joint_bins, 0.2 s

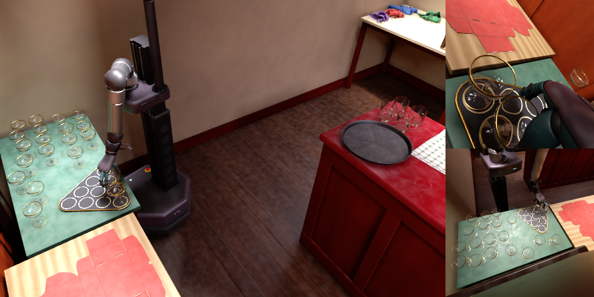R joints -56 69 -13 117 12 -38 23, 383 259 109, 0 2 -100, 94 35 1, 96, tips 15 -13 123, 24 105 124, 6 106 125, -10 40 63, -22 40 57. Torso joints 836. Base. Camera 893 1605 1483, -53 -53 -66, -71 70 0

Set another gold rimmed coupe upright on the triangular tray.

128 123 127 131 127 130 128 255 128 128 128 128 128 128 128 128 128 128 128 129 128 128 129 128 128 128 128
